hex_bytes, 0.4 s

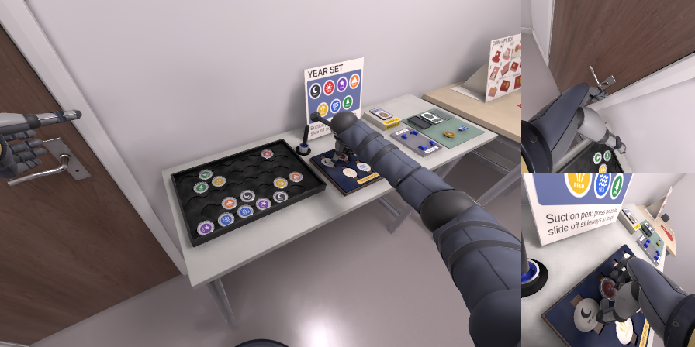R 292 526 594, 1 100 0, 70 -1 72, 30, tips 16 16 107, 16 78 107, 7 44 75, -10 40 66, -21 39 60. L -364 212 317, 17 37 91, 91 -40 -1, 96, tips 15 12 123, 21 -106 124, 4 -106 125, -13 -107 122, -28 -104 102. Camera 1425, 0 72 70, 100 0 0

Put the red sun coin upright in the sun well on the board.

801838817800800800AF7800800800800800800800800800800800800800800800800800800800800800000800800800800800800800800800800800800800800800
